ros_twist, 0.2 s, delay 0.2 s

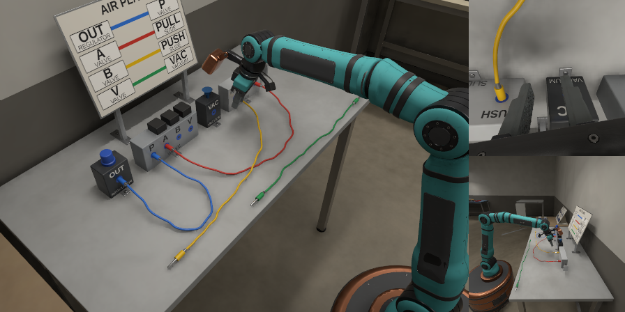R 829 -76 964, 30 7 -95, -24 97 -1, 33. Camera 174 725 1697, 47 -55 -69, -77 -64 -1

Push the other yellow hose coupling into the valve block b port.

twist: {linear: {x: -0.092, y: 0.205, z: -0.010}, angular: {x: -0.01, y: -0.01, z: 0.55}}
gripper: {position: 0.033}
